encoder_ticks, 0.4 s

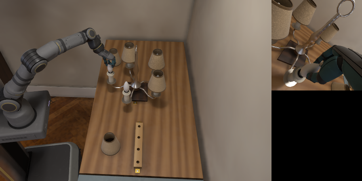R joints -3 35 43 76 120 -70 -95, 553 204 232, -1 2 -100, 87 -49 -2, 14, tips 13 20 105, 14 54 105, 6 37 59. Torso joints 495. Base. Camera 563 -802 1165, 9 65 -76, 99 -13 1
2019,2443,2534,2914,3417,1246,965,14,13,20,105,14,54,105,6,37,59,495,0,0,2048

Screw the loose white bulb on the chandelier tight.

2018,2444,2534,2913,3417,1246,965,21,14,15,104,14,60,105,6,37,59,495,0,0,2048
